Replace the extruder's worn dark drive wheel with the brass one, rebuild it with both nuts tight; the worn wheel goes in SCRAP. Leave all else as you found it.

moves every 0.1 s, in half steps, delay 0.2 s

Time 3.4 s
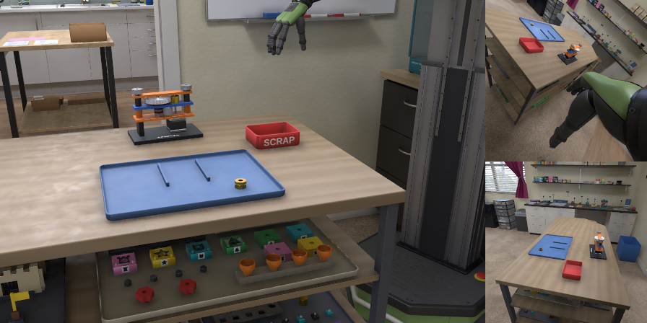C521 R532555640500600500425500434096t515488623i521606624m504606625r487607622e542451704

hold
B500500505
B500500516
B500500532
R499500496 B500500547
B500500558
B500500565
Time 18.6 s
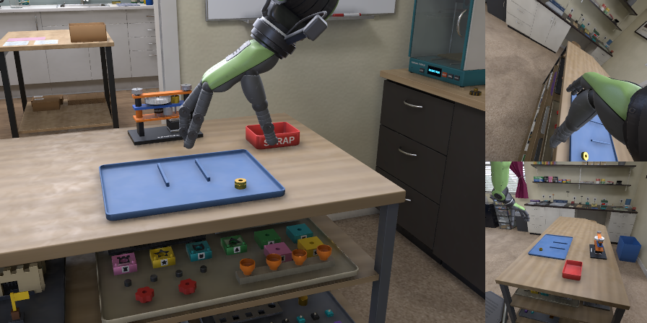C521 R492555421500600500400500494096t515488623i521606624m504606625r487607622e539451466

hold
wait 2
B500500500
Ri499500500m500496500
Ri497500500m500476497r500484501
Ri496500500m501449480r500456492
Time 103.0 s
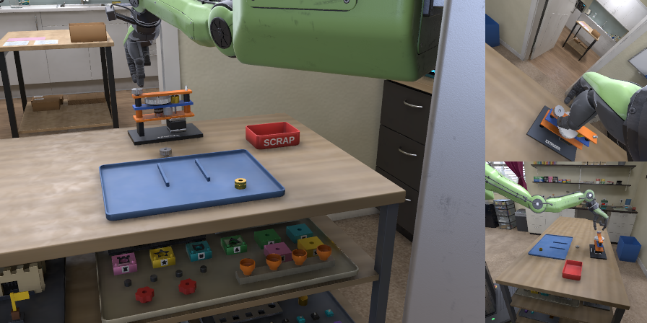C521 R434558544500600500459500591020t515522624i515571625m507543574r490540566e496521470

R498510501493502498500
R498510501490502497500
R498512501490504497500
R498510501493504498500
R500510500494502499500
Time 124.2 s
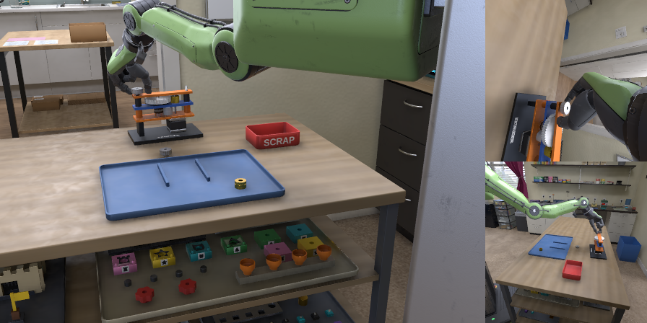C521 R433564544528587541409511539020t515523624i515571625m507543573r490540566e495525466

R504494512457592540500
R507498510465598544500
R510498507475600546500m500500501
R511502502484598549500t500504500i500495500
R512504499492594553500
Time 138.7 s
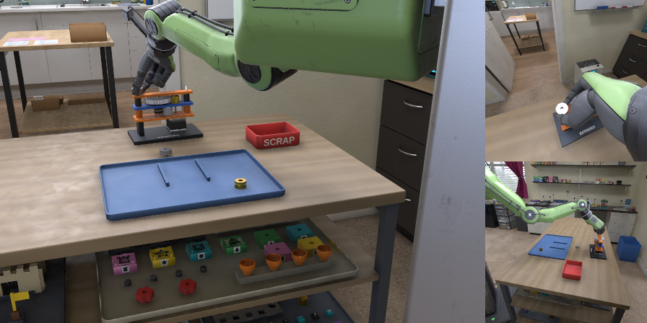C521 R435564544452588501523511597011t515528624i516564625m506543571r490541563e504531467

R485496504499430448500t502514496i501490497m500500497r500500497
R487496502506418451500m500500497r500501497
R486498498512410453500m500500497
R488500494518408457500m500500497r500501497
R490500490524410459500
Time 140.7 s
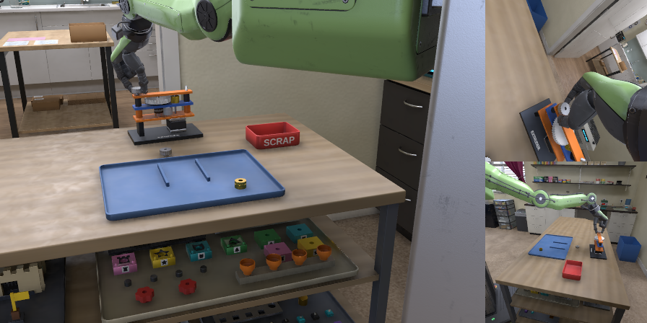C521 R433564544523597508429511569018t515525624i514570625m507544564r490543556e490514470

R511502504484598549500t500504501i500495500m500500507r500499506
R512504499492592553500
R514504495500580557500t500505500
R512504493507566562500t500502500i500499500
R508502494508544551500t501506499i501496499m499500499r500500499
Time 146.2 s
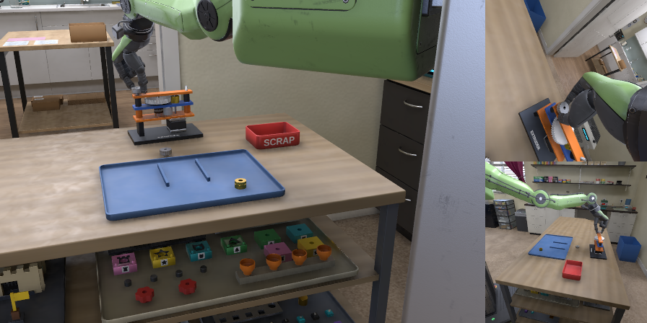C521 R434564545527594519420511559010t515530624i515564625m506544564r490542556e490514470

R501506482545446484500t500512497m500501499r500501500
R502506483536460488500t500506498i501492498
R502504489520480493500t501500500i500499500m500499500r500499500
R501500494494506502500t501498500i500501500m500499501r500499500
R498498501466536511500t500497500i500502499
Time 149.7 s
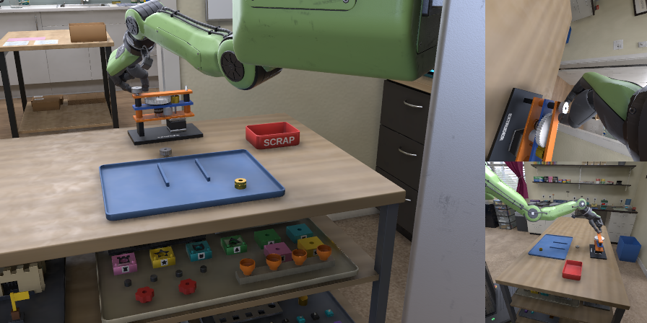C521 R433564544521574564402512519011t515530624i515566626m507545563r490543555e500533463

Rt500496500i500502499
Rt500495500i500504499m500500502r500499502
Rm500500506r500499505
Rt500497500i501502500r500498506
R498498501487512502500m500500506r500499506
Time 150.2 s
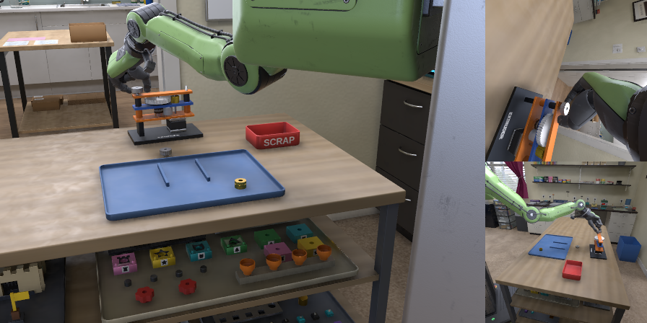C521 R433564543520572566402512517018t515524624i514571625m507543565r490541558e501535462

R498496507464536509500m499500505r500500505
R496492511449560518500
R497492512445574526500
R500494513450584533500m500500501
R506496511457592540500
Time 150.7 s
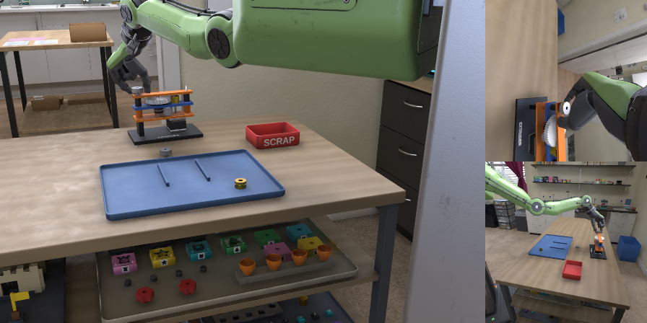C521 R433564544529592527415512551020t515522624i516572625m506543573r490541566e492519468

R509498508465598544500
R510500507475600546500
R510500503484598549500t500504500i499496500
R512502499492594553500
R514504495500582557500i500496500
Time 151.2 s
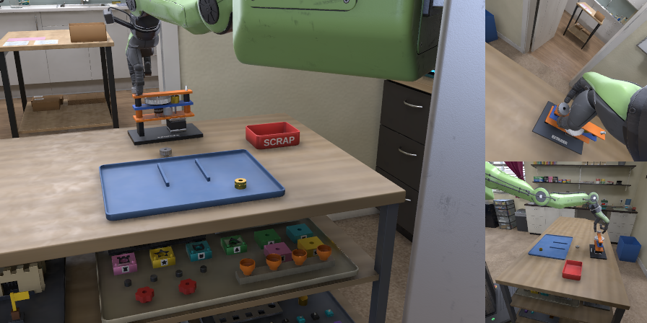C521 R434564544495599487474512596020t515522624i516572625m506543574r490541566e491511472

R512506493508566561500t500503500i500495500
R510504493508544551500t500503500i500495500
R504500495506520528500t500499500i500497500
R496500501499498498500t500503499i500497499
R491498504492478469500t501508498i501493497m500500497r500500497
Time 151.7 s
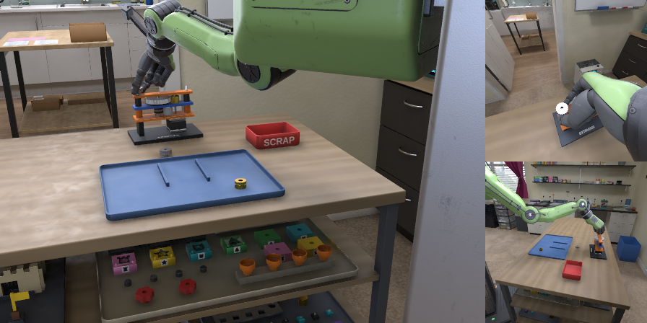C521 R435564544444583507529512595013t515527624i515566626m506543574r490541566e508535465

R488496507491458452500t501509498i501492498
R486496505494442449500t501507499i501494499m500500497r500500497
R490496503500430450500t501508499i501494499m500500497r500500497
R490498500504420452500t501507499i501495499m500500497
R490498497511414454500t500506499m500500497r500500497
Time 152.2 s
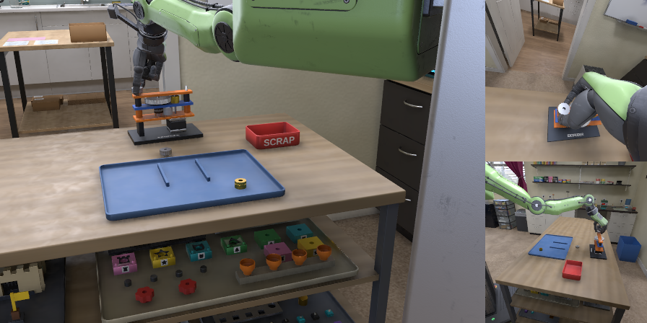C521 R434564544477597489498511599012t515527624i515564625m506543571r490541563e497522470

R491500494518410457500t500505499m500500497r500501497
R491502492527410460500m500500497
R494502489534412462500t500505499i501493498m500501498
R498504487539418466500t500507498i501491498m500501498r500501499
R499504486544426472500t500508498i502489497m500501498r500501498
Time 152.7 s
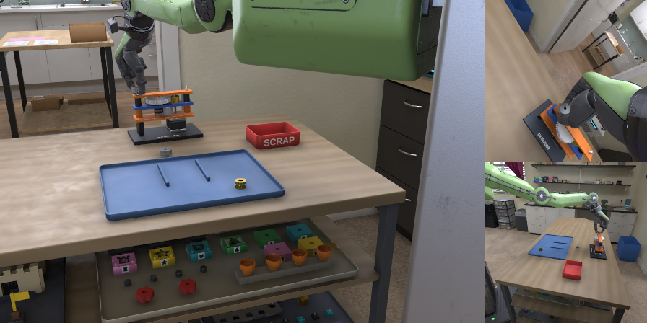C521 R433564544526596514424511564012t516528624i515566625m506544565r490542558e490514470

R502506486546436478500t500509498i502488497
R503506488545446484500t500510497i502486496
R504504489534462489500t500505499i501493498
R504504492518480494500t500499500i501500500m500500501r500500501
R502500499493506500500t500498500i500501500
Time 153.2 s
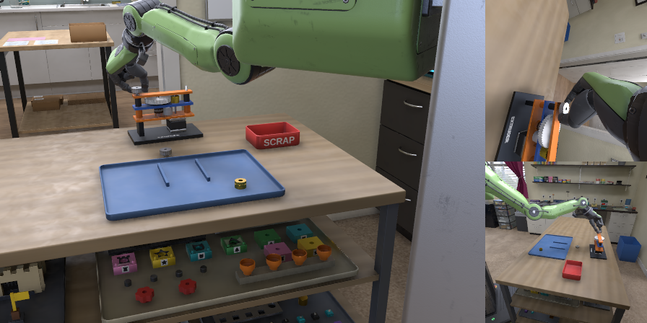C521 R433564543522574563403512519011t515530624i515566625m506545563r490543556e500533463

R498496504464536509500t500496500i500502500
R497494510449560518500t500495500i500502500
R498494514445574526500i500502500
R502494516451586534500
R506494511457592540500m500499503r500499503
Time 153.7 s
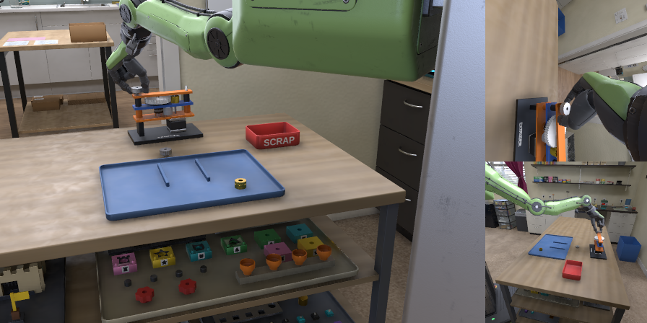C521 R433564543529589534411512544017t515525624i515570626m506545564r490543557e494525466

R509498508465598544500t500498501m500500506r500498506
R510498507475600546500m500499507r500498506
R510500503484598549500t500504501i500494500m500500507r500499506
R512502499494592555500t500506500
R512504496500580557500t500507500i500493500
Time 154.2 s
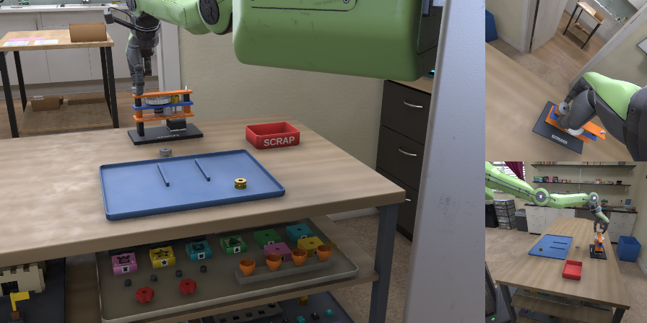C521 R434564544489598487483511598019t515523625i515570626m506543572r490540564e493516472

R512504493507566562500t500505499i500495499
R510504493508544551500t501509498i501492498m500500498r500500498
R505502496504522529500t502514496i502488496m500500497r500500497
R497500502499498498500t502514496i502487496m500500497
R491496504493478470500t503516496i502486496m500500497r500500497
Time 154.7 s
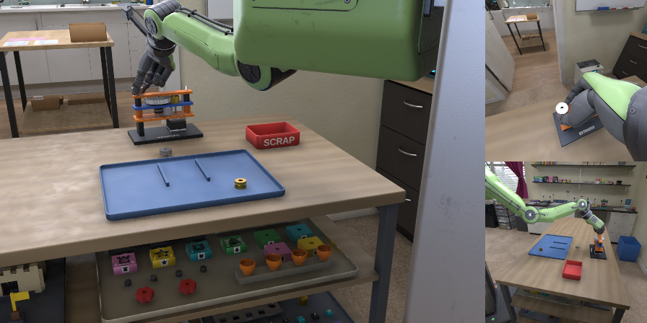C521 R435564544445583506528512595011t514529625i515564625m506544573r490541565e507534466

R489494506491460452500m500500497r500500497
R486496505493442448500m500500497
R485496504499428448500t503515496i502488496m500500497r500501497
R486498501506418451500t503513496i502489497m500500497
R486498498511412454500t503512497i502491497m500500497r500501497
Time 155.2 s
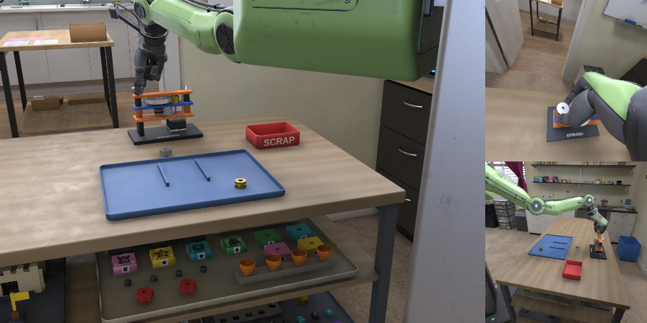C521 R434564544477597489499511599010t514529625i515563625m507544568r490541561e498523470

R487498492518408457500t502511497i501491498m500500497r500501497
R489500488526408458500t501512497i501490497m500500497
R490502487533410460500t501514496i502486496m500501498r500501498
R494504485539418466500t501513496i502486496
R497504482546426471500t501512497i502487496
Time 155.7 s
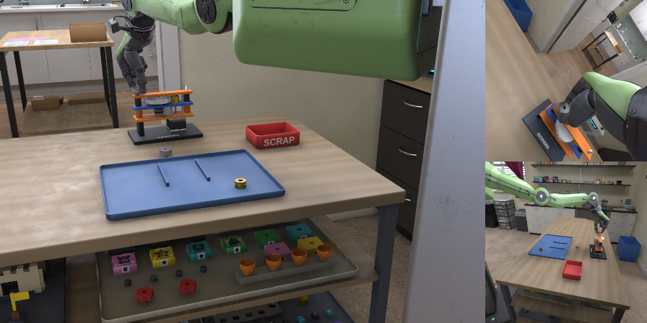C521 R434564545523597508429511570010t516530624i515565626m507544564r490542556e490511471

R498506481546434475500t501511497
R500506483546444481500
R501506484535460486500t500505499i501493499
R502504489518480494500t501500500i500499500
R501502492506492498500t500498500i500501500
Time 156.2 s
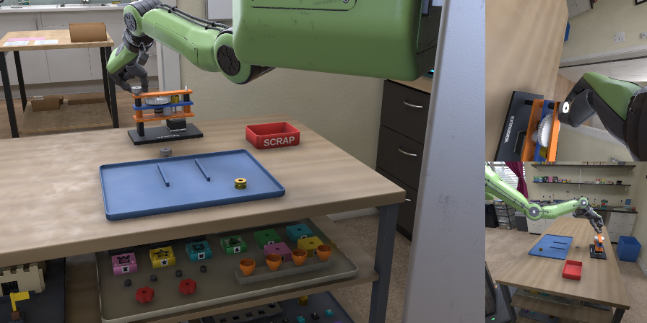C521 R433564544522575563403512520010t515531624i515566626m507545563r490543555e500533463

Rt500497500i500501499
R499502496t500496500i500502499
Rt500494500i501504499m500499503r500499503
Rm500499506r500498506
R500500500500500500500i501502500r500497507
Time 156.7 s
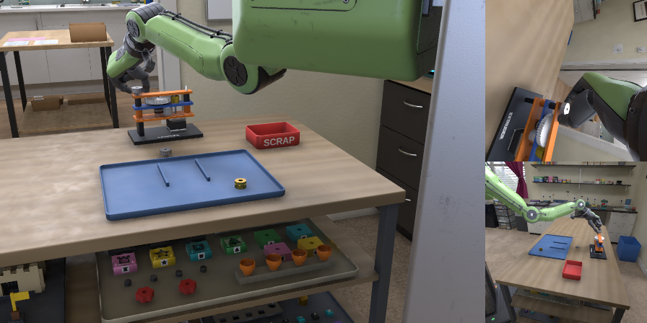C521 R433564543521572566402512517017t515526624i515570625m507545564r490543556e501535462

R500498503488512504500m500500506r500499506
R498494507464538509500t500499500i500499500m499500505r500500505
R497492512449560518500m499500504
R496494515445574526500m500500503
R500494513450584533500
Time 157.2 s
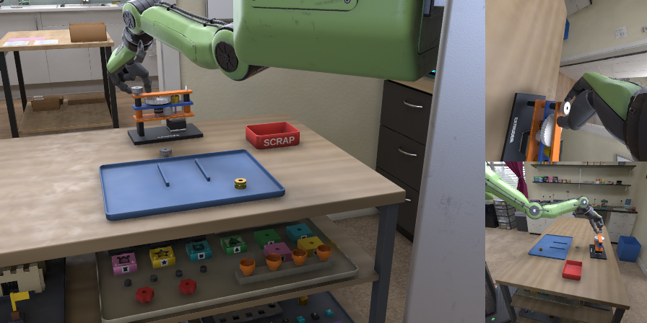C521 R434564543527584547406512533020t515523624i516572625m506544572r490540565e497529464

R504494509457592540500m500500501
R509498508465598544500
R510498507475600546500
R510500503484598549500t500505500i500496500
R513504498492592553500
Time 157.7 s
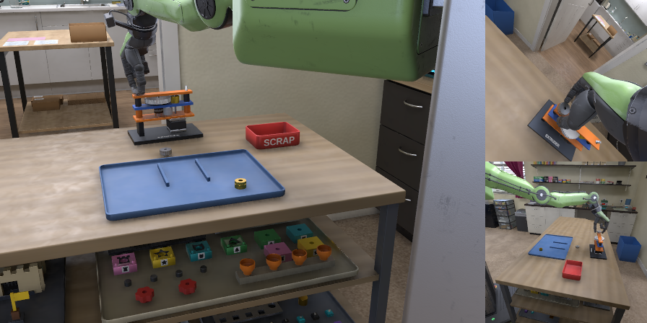C521 R434563544506599490458512590021t515522624i515572625m506544574r490541566e490510472

R514504495500582557500
R512504493508566561500t500504500i500496500
R508504494508544551500t500499500
R502502496506520528500i499496500
R496500501500498497500t500502500i499499500
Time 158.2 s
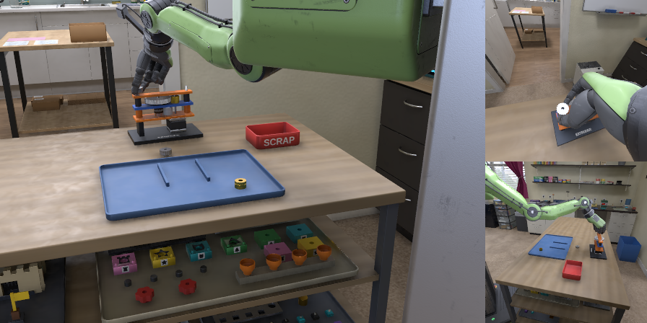C521 R435564544450586503525511596014t515527624i516567625m506544574r490541566e504530467

R492498503493478470500t501509498i501494498m500500499r500500499
R489496506490460453500t501515497i502489497m500500497r500500497
R489496506493444448500
R488496504500430450500t501514496i501489497m500500497r500500497
R488498501506418451500t501512497i501490497m500500497r500500497
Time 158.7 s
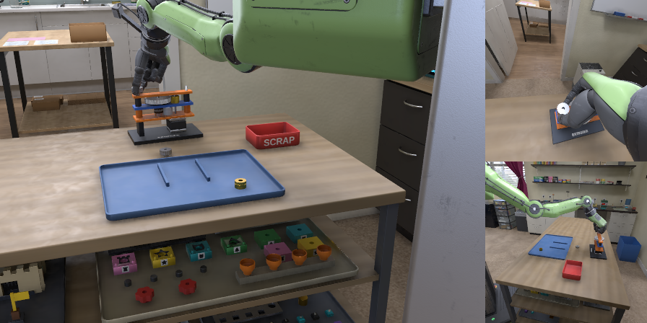C521 R434564544472595490505511599011t515528624i516565625m506544572r490541563e498522470

R489498498511412454500t501510497i501491497m500500497
R491500494518410457500t500508498i501493498m500500497r500501497
R493500490527410460500t500507498i501494498m500500497r500501497
R494500489534414462500t500505499i501495499m500500497
R496502488539420466500i501494499m500500497r500501498
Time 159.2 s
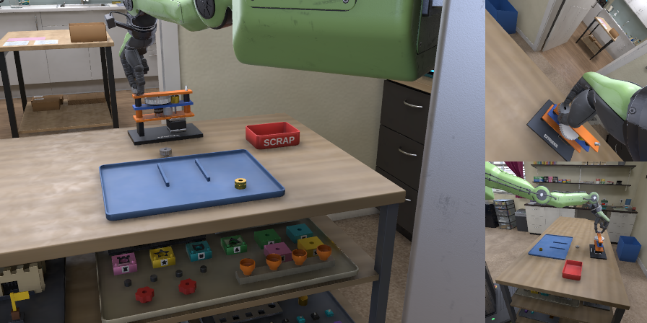C521 R433564544520598503435511575011t516529624i515566625m506544567r490542559e490511471

R498504487544426472500t499504499m500501498r500501499
R502506486546436478500
R503506488545446484500t499505499i501492498
R503504490536462488500t500502499i501496499
R504502495520480493500t501500500i500499500m500499500
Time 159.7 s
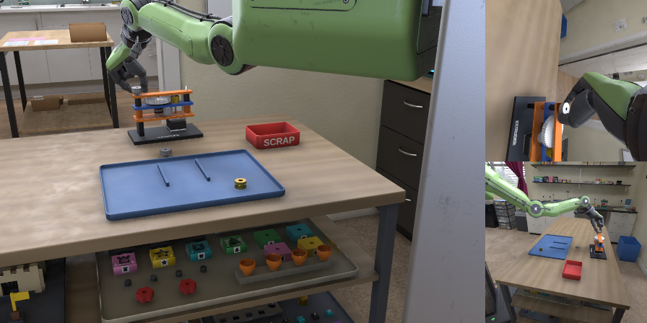C521 R433564543525581553405511529012t515529624i515567625m506545564r490543557e496527465

R501500502493506500500t501498500i500501500
R498496507464536509500t500497500i500502500
R497494512449560518500t500495500i500503499
R498494514445574526500i500503500
R502494513450586533500t500496500i500501500m500500504r500499503
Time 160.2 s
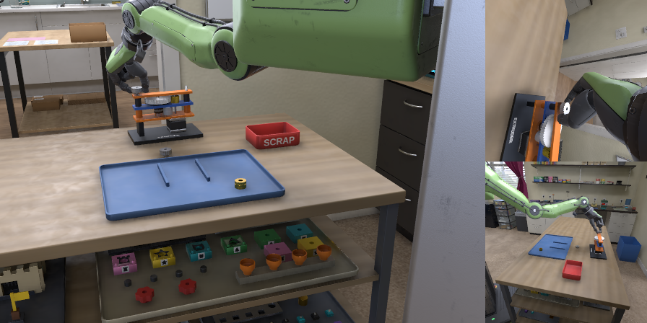C521 R433564543527584548406512533015t516527624i515569625m506544564r490543557e497529464

R506494511457592540500m500500506r500499505
R508498507466598545500m500500506r500498506
R509498506475602546500i501500500m500500505r500499505
R511500504484598549500t499504500i500495500m500500505r500499504
R512502499492592553500i500495500
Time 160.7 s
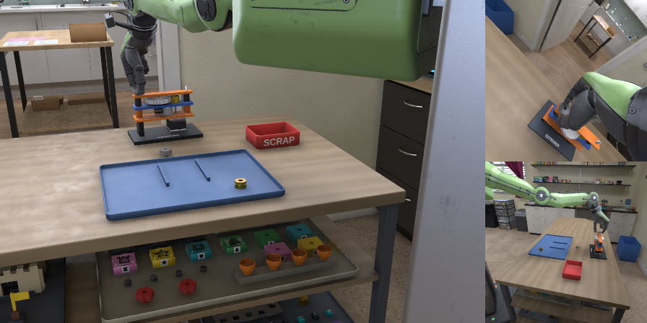C521 R434564544501599488466512593020t516523624i515571625m506543571r490541563e491512472

R514506495500582557500i500495500
R512504493508566561500t500503500i500495500
R508502494508544551500t500499500i500499500
R502502496504520529500t501504500i501496499m500500499
R496500501499498498500t501508498i501491497m500500497r500500497
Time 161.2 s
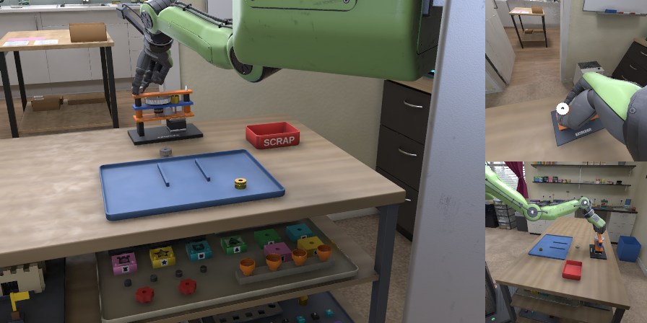C521 R435564544447585505527511596013t514526624i515565626m506543574r490540566e506534466

R492498503492478469500t501507499i501494498
R489496506492460453500t501507498i501494498m500500497
R488496507494442449500t501507498m500500497r500500497
R488496504499430448500t501509498i501492498m500500497
R487498500504420452500t501511498i501491498m500500497r500500497
